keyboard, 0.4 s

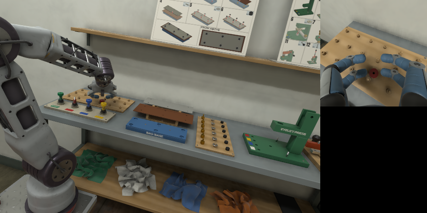R -246 342 929, -18 67 72, 96 -3 27, 30, tips 18 -23 131, 18 23 131, -18 23 131, -18 -23 130. Base. Camera 379, 6 36 93, 99 -15 0

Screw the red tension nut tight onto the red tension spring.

> d6 r1 s18 k27 q7 l10
